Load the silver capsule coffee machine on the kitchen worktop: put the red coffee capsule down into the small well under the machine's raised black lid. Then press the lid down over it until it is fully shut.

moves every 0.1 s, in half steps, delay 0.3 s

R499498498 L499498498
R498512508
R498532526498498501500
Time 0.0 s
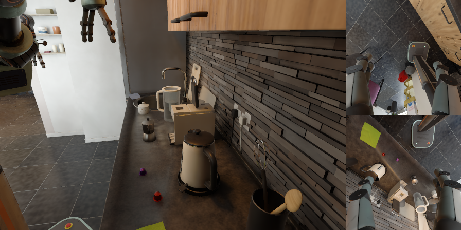C523 R433506428500600500420500560126t500425646i512574647m488574647e416473355 L295543544500600500580500440126t500575645i512426647m488426647e220470522

R498558545495494505500
R499578557492492506500
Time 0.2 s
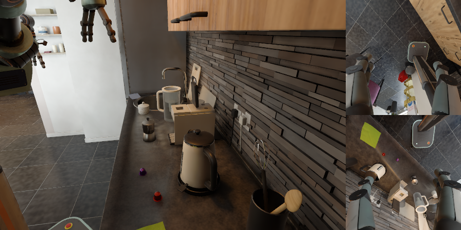C523 R433506428500600500420500560126t500425646i512574647m488574647e416473355 L295543544500600500580500440126t500575645i512426647m488426647e220470522

R499590564495490511500 L498500501
R499598564497490514500
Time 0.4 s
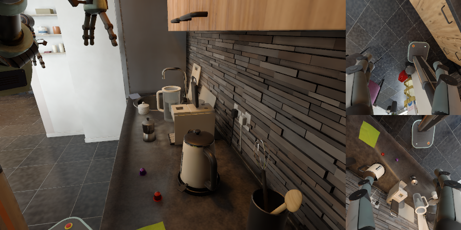C523 R433510431499600498419500559126t500425646i512574647m488574647e416472356 L295543543500600500580500440126t500575645i512426647m488426647e220470522

R500600560501490515500
R499602555505490515500
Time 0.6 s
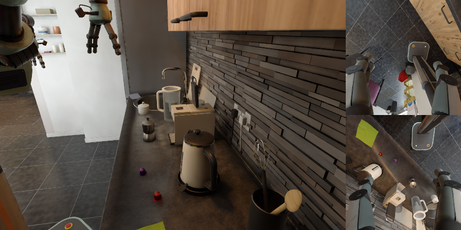C523 R433519437496600495418500557126t500425646i512574647m488574647e416466361 L295543543500600500580500440126t500575645i512426647m488426647e220469522

R500604553508490516500
R500604551510490517500t500501500i500499500m500499500
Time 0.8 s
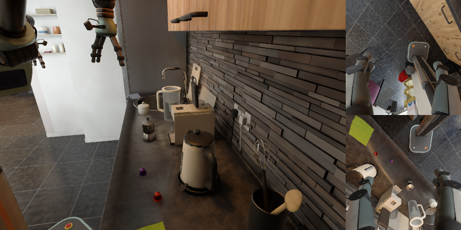C523 R432529444491599493416496554126t500425646i512574647m488574647e418460369 L295543544500600500580500440126t500575645i512426647m488426647e220470522

R503602548513494515500t500509500i500491500m500491500
R501606548515496516500t500512500i500488500m500488500
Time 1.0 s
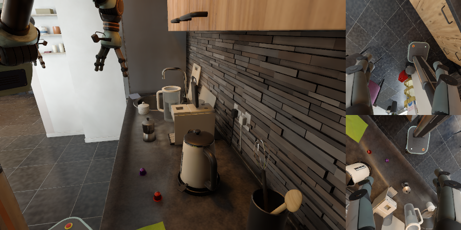C523 R432537448487599494415492551126t500425646i512574647m488574647e421457377 L295543544500600500580500440126t500575645i512426647m488426647e220470522

R504606544517498514500t500511500i500489500m500489500
R504608542520500513500t500508499i500490499m500490499
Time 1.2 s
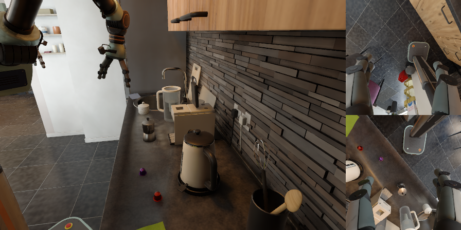C523 R432551455479598496413483547126t500426646i512573647m488573647e425456386 L295543544500600500580500440126t500575645i512426647m488426647e220470522

R505608538524504510500t500507500i500489500m500489500
R508610537525508508500t500506500i500489500m500489500
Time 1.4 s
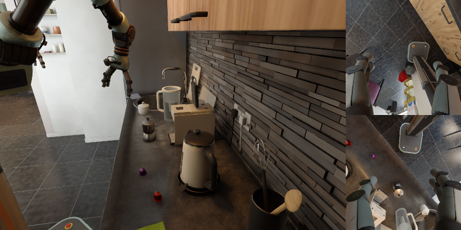C523 R432561460474596501414476546111t500435646i512563647m488563647e430458394 L295543544500600500580500440126t500575645i512426647m488426647e220470522

R513610530526512504500t500506500i500488500m500488500
R521610524525516498500t500507500i500489500m500489500
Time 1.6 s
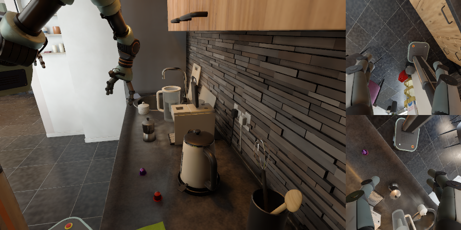C523 R433573464469595507416469544101t500440646i512558647m488558647e435462402 L295543544500600500580500440126t500575645i512426647m488426647e220470522

R527602515525520491500t500508500i500489500m500489500
R534598504522522485500t500508500i500488500m500488500
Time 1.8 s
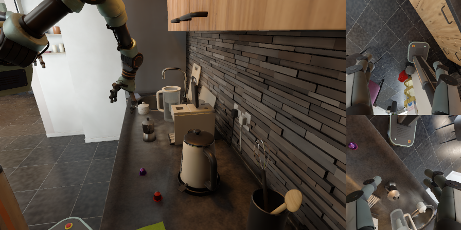C523 R434584468467593516418463544091t500443646i512551647m488551647e439468407 L295543544500600500580500440126t500575645i512426647m488426647e220470522

R534578496517522481500t500509500i500489500m500489500
R527552490508516483500t500509500i500495500m500495500
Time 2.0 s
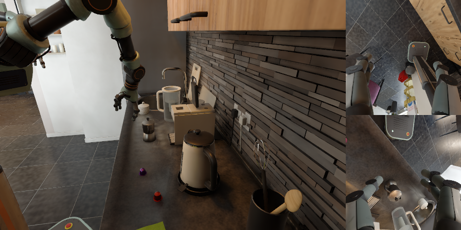C523 R436596471469591526420460545080t500447646i512544647m488544647e443474411 L295543544500600500580500440126t500575645i512426647m488426647e220470522

R519530488503512488500t500509500i500496500m500496500
R513520487500508490500t500511500
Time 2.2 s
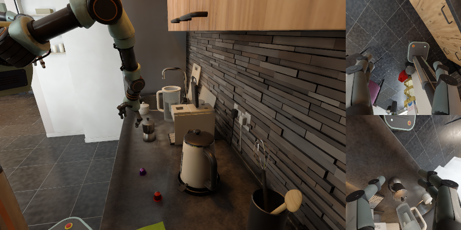C523 R439603471474591532421460547071t500451646i512539647m488539647e446481413 L295543544500600500580500440126t500575645i512426647m488426647e220470522

R511520486500508490500t500505499i500494499m500494499
R511518490502508490500t500501500i500499500m500499500
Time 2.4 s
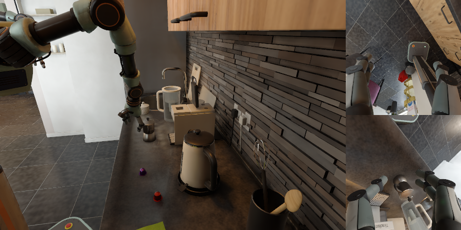C523 R443610470482591537422464552059t500458646i512534647m488534647e447485413 L295543544500600500580500440126t500575645i512426647m488426647e220470522

R513518491502510490500t500502500
R513514489502508492500
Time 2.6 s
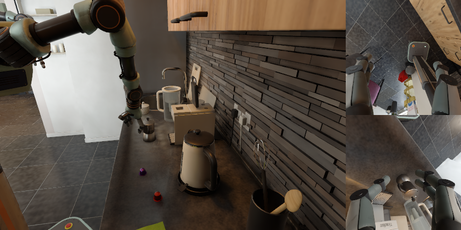C523 R444612469486592538423466554052t500464646i512532647m488532647e448487413 L295543544500600500580500440126t500575645i512426647m488426647e220470522

R512510484498506491500i500501500m500501500
R509508481496506491500e502506492 Le502498500
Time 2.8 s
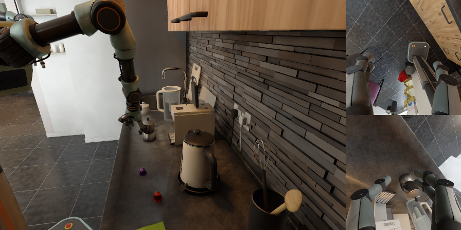C523 R446614469491592539423469556049t500464645i512530647m488530647e448488412 L295543544500600500580500440126t500575645i512426647m488426647e220470522

R507506481494506492500
R507508479496508493500
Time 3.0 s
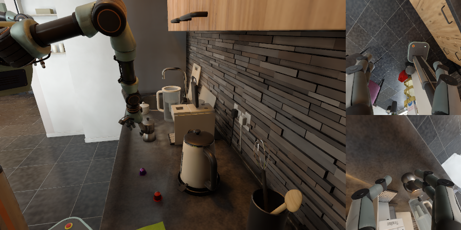C523 R447616468494592539424470558048t500466646i512531647m488531647e449490412 L295543544500600500580500440126t500575645i512426647m488426647e220470522

R510502476494506492500
R509506478496506493500
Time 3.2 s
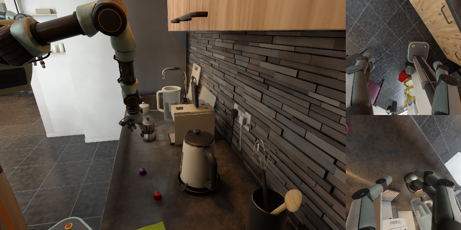C523 R448617466497592538424473559048t500466646i512532647m488532647e449489413 L295543544500600500580500440126t500575645i512426647m488426647e219471523

R513508480496506491500
R521512464489512485500
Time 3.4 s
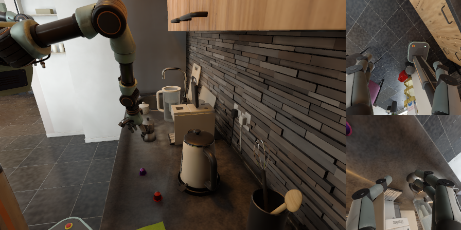C523 R449618464501593537425476562048t500466646i512532647m488532647e449491411 L295543544500600500580500440126t500575645i512426647m488426647e220470522

R529514439482516481500
R534512420476518480500
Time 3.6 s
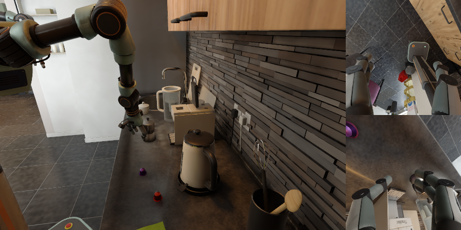C523 R451619462504593536426479564048t500466646i512532647m488532647e449491410 L295543543500600500580500440126t500575645i512426647m488426647e220470522

R533508411473518483500
R532506407470518489500
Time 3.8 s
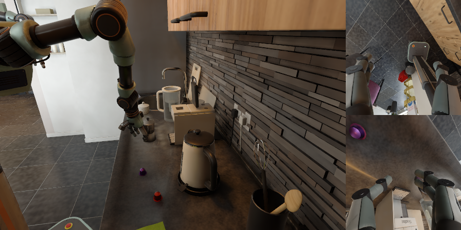C523 R453621458511595531428486568048t500467646i512532647m488532647e449492408 L295543544500600500580500440126t500575645i512426647m488426647e220470522

R533504403467518492500
R534502401468518496500
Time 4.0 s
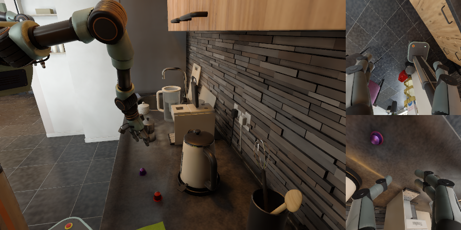C523 R456622452517596524431494572048t500467646i512532647m488532647e450494403 L295543544500600500580500440126t500575645i512426647m488426647e220470522

R534502399469518499500
R534504399474516504500
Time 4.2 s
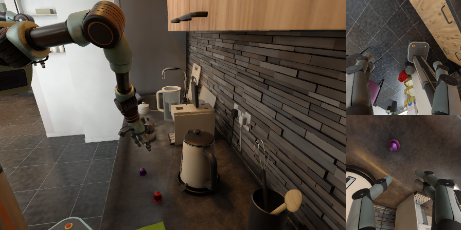C523 R461623440523597510437507577048t500467646i512532647m488532647e449497396 L295543543500600500580500440126t500575645i512426647m488426647e220470522

R538508400478516507500
R537516406483514510500e451582404
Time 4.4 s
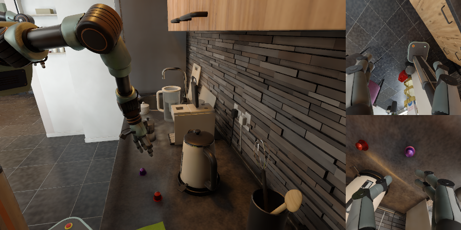C523 R463623432524597501440514579048t500467646i512532647m488532647e448499389 L295543544500600500580500440126t500575645i512426647m488426647e220470522

R533522411487512511500e468554445
R528530418493512511500e477540468
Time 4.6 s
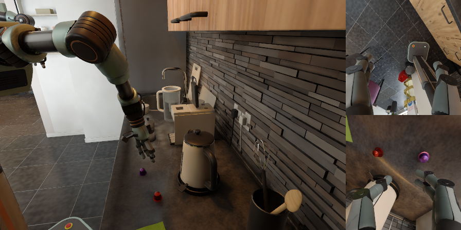C523 R468624419521597488446522581048t500467646i512532647m488532647e445505379 L295543544500600500580500440126t500575645i512426647m488426647e220470522

R527532420496510509500e473546467
R516538434498508510500e457574457
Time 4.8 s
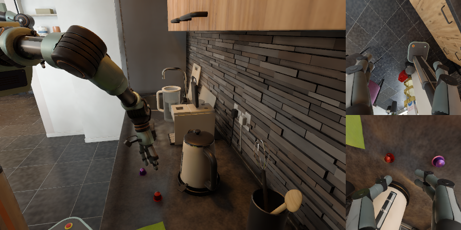C523 R472626410517597483449524583048t500467646i512532647m488532647e440513369 L295543543500600500580500440126t500575645i512426647m488426647e220470522

R506534450498506508500
R499524469499504506500
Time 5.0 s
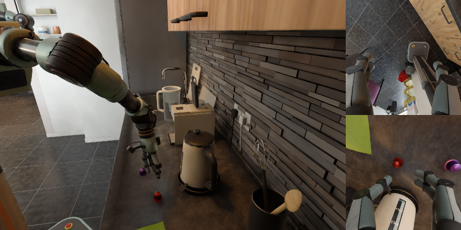C523 R475630401512597480451524584048t500467646i512532647m488532647e438516366 L295543543500600500580500440126t500575645i512426647m488426647e220470522

hold
hold
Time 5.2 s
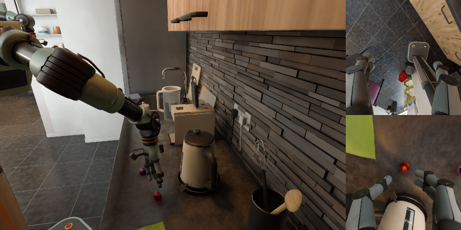C523 R476634395508597479453522585048t500467646i512532647m488532647e434524361 L295543544500600500580500440126t500575645i512426647m488426647e220470522

hold
hold
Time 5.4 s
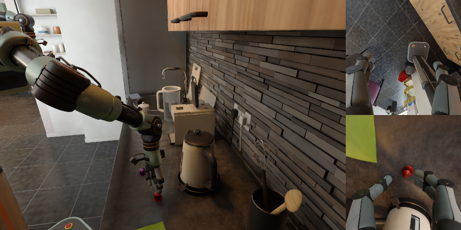C523 R476636393506597479453522586048t500467646i512532647m488532647e431529359 L295543543500600500580500440126t500575645i512426647m488426647e220470522

hold
hold
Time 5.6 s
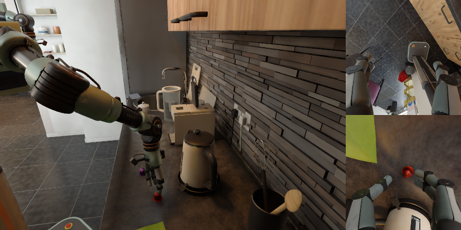C523 R476636392506597478453522586048t500467646i512532647m488532647e430530359 L295543543500600500580500440126t500575645i512426647m488426647e220470522

R497496497
hold
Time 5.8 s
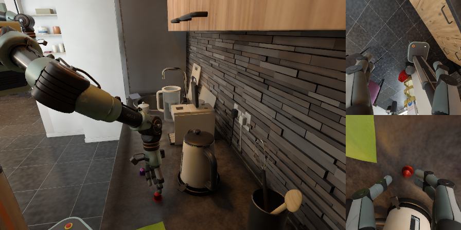C523 R476636393506597478453522586048t500467646i512532647m488532647e430530359 L295543544500600500580500440126t500575645i512426647m488426647e220470522

hold
hold
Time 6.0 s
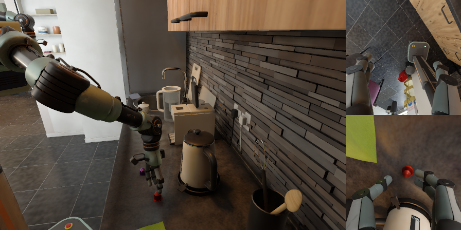C523 R476636393506597478453522586048t500467646i512532647m488532647e430530359 L295543544500600500580500440126t500575645i512426647m488426647e220470522

R500512498t500501500i500499500m500499500
R502526499500500498500t500505499i500497499m500497499
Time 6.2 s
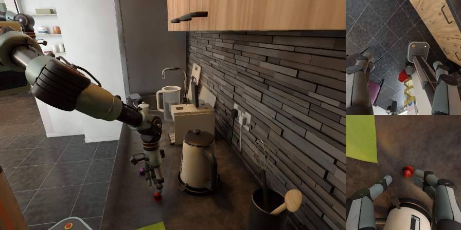C523 R476636392506597478453522586048t500467646i512532647m488532647e431529359 L295543543500600500580500440126t500575645i512426647m488426647e220470522

R502538499t500504500i500496500m500496500
R502540499t500505500i500495500m500495500
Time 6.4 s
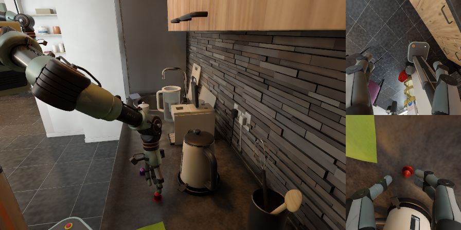C523 R476636393506597478453522586048t500467646i512532647m488532647e431529359 L295543544500600500580500440126t500575645i512426647m488426647e220470522

R500536500t500503500i500497500m500497500
R500526502i500498500m500498500
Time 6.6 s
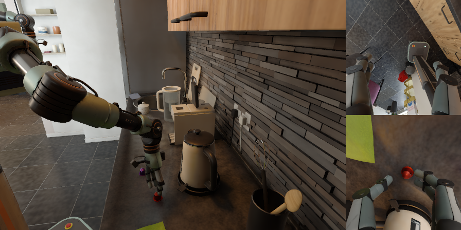C523 R477639392506597478454522586044t500469645i512530646m488530646e427536358 L295543544500600500580500440126t500575645i512426647m488426647e220470522

R498512500t500504499i500497499m500497499
R498504500t500501500i500500501m500500501
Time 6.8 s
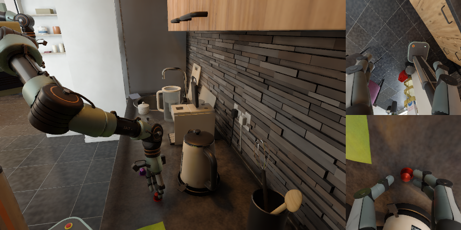C523 R477644392506597479454522586039t500471645i512528647m488528647e424544359 L295543543500600500580500440126t500575645i512426647m488426647e220470522

Ri500499500m500499500
Rt500503500i500497500m500497500
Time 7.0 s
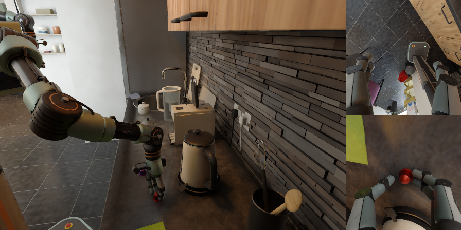C523 R477646393506597478454522586037t500472645i512527646m488527646e422548360 L295543544500600500580500440126t500575645i512426647m488426647e220470522

Rt500504500i500495500m500495500
Rt500504500i500495500m500495500
Rt500504500i500495500m500495500
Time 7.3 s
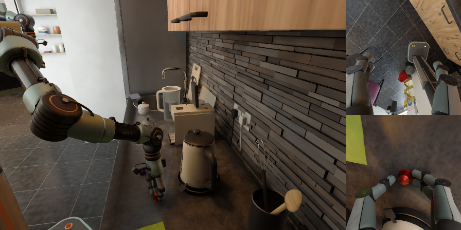C523 R477647393506597478454522586035t500474645i512526647m488526647e421549360 L295543544500600500580500440126t500575645i512426647m488426647e220470522

Rt500504500i500495500m500495500
Rt500504500i500495500m500495500
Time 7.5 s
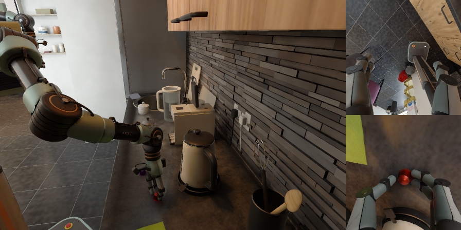C523 R477647393506597478454522586031t500476645i512524646m488524646e421549360 L295543544500600500580500440126t500575645i512426647m488426647e220470522

Rt500504500i500495500m500495500
Rt500499500i500495500m500499500
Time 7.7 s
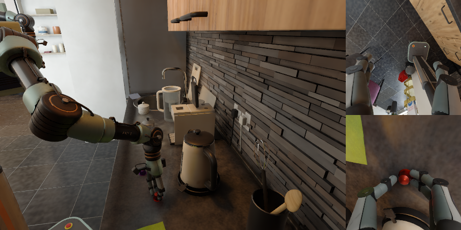C523 R477647393507597478454522586026t500478645i512521647m488521647e421549360 L295543544500600500580500440126t500575645i512426647m488426647e220470522

Rt500501500i500499500m500499500
Rt500505498i500497498m500496498
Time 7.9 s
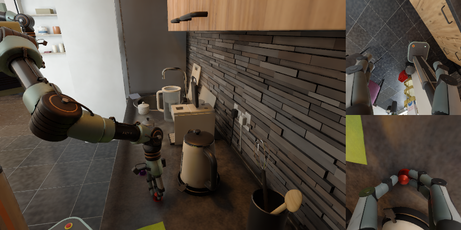C523 R477647393507597478454522586022t500480645i512519647m488519647e421549360 L295543544500600500580500440126t500575645i512426647m488426647e220470522

Rt500510497i500495498m500493498
Rt500509497m500494498
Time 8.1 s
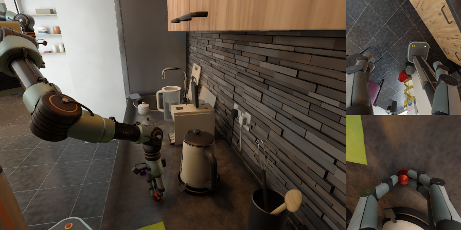C523 R477646393507597478454522586020t500480646i512517647m488518647e421549360 L295543544500600500580500440126t500575645i512426647m488426647e220470522

hold
hold
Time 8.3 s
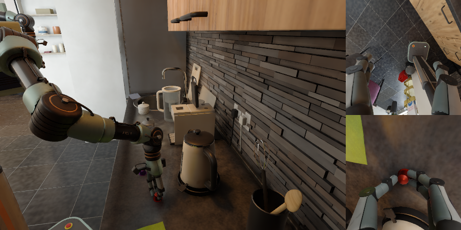C523 R477646393507597478454522586020t500480646i512516647m488518647e421549360 L295543544500600500580500440126t500575645i512426647m488426647e220470522

R501474504500496498500t500507498
R502448517500490498500
